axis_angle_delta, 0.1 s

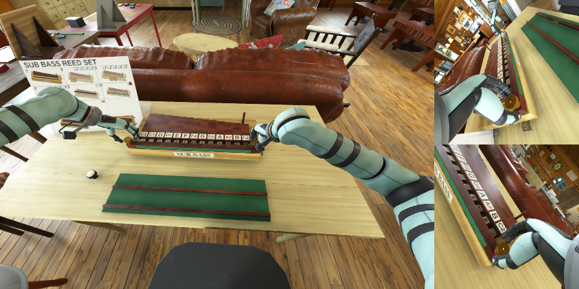R 506 -118 891, -1 -1 -100, 95 32 -2, 37, tips 13 14 104, 20 64 105, 5 64 105. L 503 367 893, 0 0 -100, -37 93 0, 37, tips 13 -14 104, 21 -63 105, 6 -64 105. Base. Camera 158 6 1331, 61 4 -79, 6 -100 -1

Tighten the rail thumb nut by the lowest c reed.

right position: -0.1 -0.1 0.1; rotation: 0.02 0.00 1.00 18.0; gripper: 3.7; thumb: 0.0 0.0 0.0; index: 0.0 0.0 0.0; middle: 0.0 0.0 0.0
left position: -0.2 0.1 0.0; rotation: 0.02 0.00 1.00 21.5; gripper: 3.6; thumb: 0.0 0.0 0.0; index: 0.0 -0.1 0.0; middle: 0.0 0.0 0.0
base: 0.0 0.0 0.0
